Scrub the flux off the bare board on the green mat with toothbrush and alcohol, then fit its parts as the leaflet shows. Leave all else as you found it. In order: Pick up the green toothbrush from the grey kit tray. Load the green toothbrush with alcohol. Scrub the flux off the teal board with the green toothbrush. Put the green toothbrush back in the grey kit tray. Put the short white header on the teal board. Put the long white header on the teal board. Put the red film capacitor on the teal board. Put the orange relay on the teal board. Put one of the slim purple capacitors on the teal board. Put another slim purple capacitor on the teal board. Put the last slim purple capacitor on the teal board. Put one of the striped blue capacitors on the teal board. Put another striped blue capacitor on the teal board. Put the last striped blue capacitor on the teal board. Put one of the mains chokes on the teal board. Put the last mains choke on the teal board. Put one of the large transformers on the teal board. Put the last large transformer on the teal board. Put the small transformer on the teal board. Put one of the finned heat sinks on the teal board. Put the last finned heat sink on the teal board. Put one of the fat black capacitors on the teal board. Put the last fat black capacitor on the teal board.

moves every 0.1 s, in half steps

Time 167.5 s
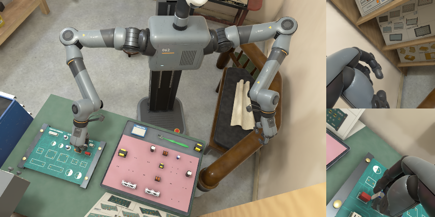C560 R426763346501600501472501404006t517533623i524557625m506555625r486543556e410695454 L644743355500600499465501594011t517472607i526435609m506456575r487460566e662665460

R390500518
R390502518e501492525
R392510515e500490515
R398522515e500492506
R420538512e499500498
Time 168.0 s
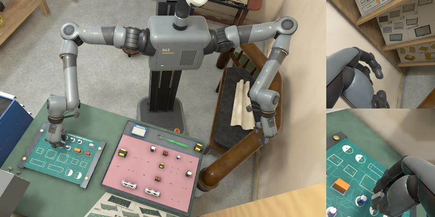C560 R397766350500600501472501404006t517533623i524557625m506555625r486543556e411693460 L644743355500600499465501594011t517472607i526435609m506456575r487460566e662665460

R448552508 Le500500500
R474546504
R492534500
R500518500t500513496i500494498m500493497
Rt500510497i500495498m500494497
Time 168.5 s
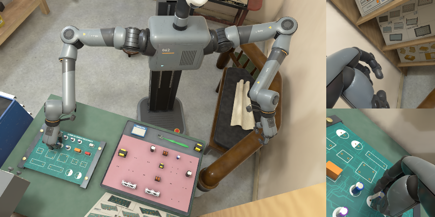C560 R392775351500600501472501404007t517533623i524557625m506555625r486543556e411696458 L644743355500600499465501594011t517472607i526435609m506456575r487460566e662665460

hold
hold
R501504502499498503500t500511497
R501508504498496507500
R501508504
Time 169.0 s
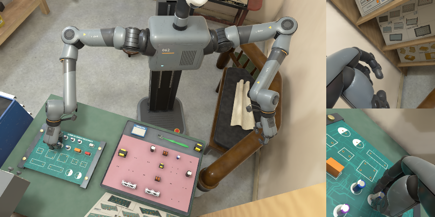C560 R392777351497600500473499404007t517533623i524557624m506555625r486543556e411697458 L644743355500600499465501594011t517472607i526435609m506456575r487460566e662665460

R500506500t501512496
R497504499m500493497
R497504499t501513496
R500504500500498500500i500494498
hold
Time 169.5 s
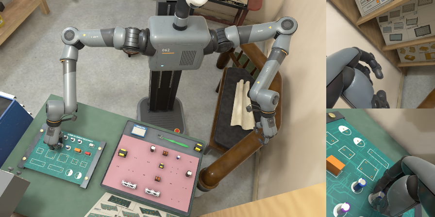C560 R392778351497600500474499403007t517533623i524557624m506556625r486543556e411698458 L644743355500600499465501594011t517472607i526435609m506456575r487460566e662665460

R500502500t501513496
Rm500492496
Rt501514496i500493498
hold
Rt501511497i500495498m500494497
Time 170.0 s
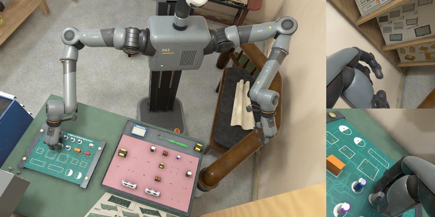C560 R392778351497600500474499403007t517533623i524557625m506555625r486543556e411698458 L644743355500600499465501594011t517472607i526435609m506456575r487460566e662665460

R500502500t500504499i500498499m500498499
R500504500t500499500i500501500m500501500
Rt500499500i500501500m500501500
Rt500498500i500502500m500502500
Rt500498500i500503500m500502500
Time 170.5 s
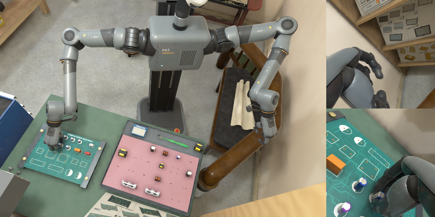C560 R392779351497600500474499403012t517530624i525559625m506558625r486543556e411698458 L644743355500600499465501594011t517472607i526435609m506456575r487460566e662665460

Rt500494500i501507500m500507500r500499502
R500490500t500490500i501511500m500514499r500499505
R500476500t500491500i501511500m500513499r500498506
R504454501t500495500r500498506
R513436500m500503500r500499505
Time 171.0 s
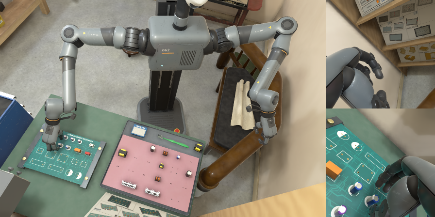C560 R393771351497600500474499403035t517520624i526572625m506572624r487540564e411695459 L644743355500600499465501594011t517472607i526435609m506456575r487460566e662665460

R539432498
R570440495r500500502
R590462493
R602484491499502498500e500502492
R608496491e498498486
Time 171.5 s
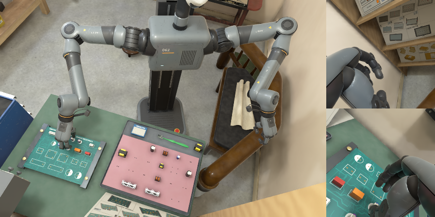C560 R414761349497600499473499404036t517520624i526573625m506573624r487540566e411693462 L644743355500600499465501593011t517472607i526435609m506456575r487460566e662666460

R606500492
R604500484
R601500475501500497500
R602500464
R599500461
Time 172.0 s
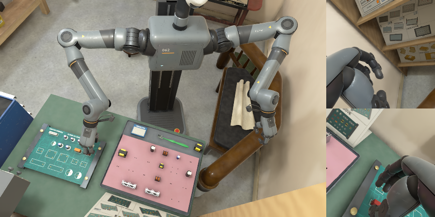C560 R442761343498600500473500404036t517520624i526573625m506573624r487540567e410692448 L644743355500600499465501594011t517472607i526435609m506456575r487460566e662665460

R597498463
R599498467
R603500474499500498500
R607500479
R610498484
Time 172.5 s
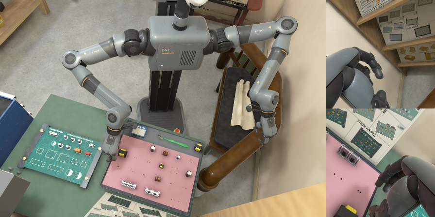C560 R470761335498600500473500404036t517520624i526573625m506573624r487540567e415707429 L644743355500600499465501594011t517472607i526435609m506456575r487460566e662665460

R608498489499500498500
R608500496
R607500500
R607500506e559542440
R605500513e562536443
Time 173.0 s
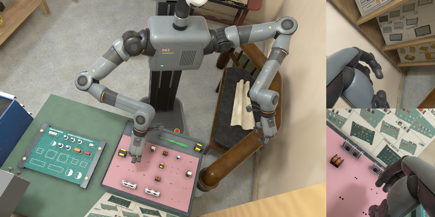C560 R499761335499600500473500404036t517520624i526573625m506573624r487540567e429723412 L644743355500600499464501593011t517472607i526435609m506456575r487460566e662665460

R604500518e565536448
R603500522501502497500e571534453
R604500524e576530455
R603500522e579524457
R604504511e586518459
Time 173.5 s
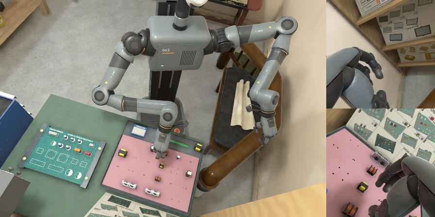C560 R527761340500600500472500404036t517520624i526573625m506573624r487540567e449731398 L644743355500600499465501594011t517472607i526435609m506456575r487460566e662665460

R602512499e587514462
R586526494e574512475
R565538494499500498500e555510487
R539542496
R516536499
